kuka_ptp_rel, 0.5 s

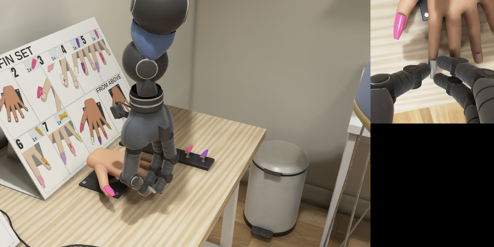R joints 111 9 -117 106 -64 15 -42, 672 83 67, -2 -3 -100, -69 -73 4, 5, tips 0 -14 177, 15 15 178, -15 13 178. Torso joints 615. Base. Camera 671 779 599, -8 -87 -49, -100 7 4

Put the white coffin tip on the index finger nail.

GRIP(10.6)
SET_thumb({thumb_x 0.0, thumb_y -5.5, thumb_z 1.4})
SET_index({index_x 0.0, index_y 3.8, index_z -0.1})
SET_middle({middle_x 0.0, middle_y 5.3, middle_z 1.1})
